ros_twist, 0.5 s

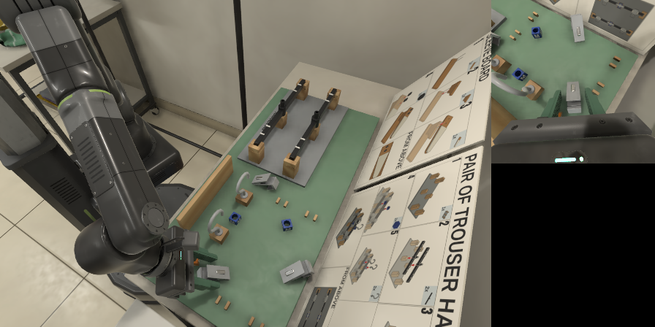R -19 -539 44, 45 -32 -83, -58 -82 0, 45. Base. Camera -84 -746 630, 40 48 -78, 72 -69 -5

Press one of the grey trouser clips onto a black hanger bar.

twist: {linear: {x: -0.001, y: 0.000, z: -0.001}, angular: {x: 0.00, y: 0.00, z: 0.00}}
gripper: {position: 0.000}
cmd_vel: {linear: {x: 0.000, y: 0.000}, angular: {z: 0.000}}
